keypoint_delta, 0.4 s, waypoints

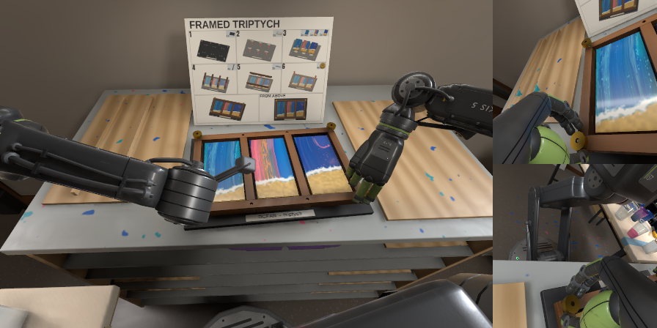R 270 443 289, 1 100 0, -59 0 -80, 26, tips 15 27 124, 24 68 125, 7 68 126, -10 40 63, -21 40 57. L -119 443 254, 0 100 1, 55 1 -84, 27, tips 15 -26 124, 24 -68 125, 6 -68 125, -10 -40 61, -22 -40 55. Base. Head -16 50. Camera 494, 0 77 64, 100 0 0

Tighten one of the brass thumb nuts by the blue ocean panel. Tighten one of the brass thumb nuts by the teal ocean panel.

R499500500491499499514499500t500500500i500495500m500494500r500500503l500500502 L502500499489500522505501476t501486497i499505499m499506498r500500500l501500500 B500500500 E501500
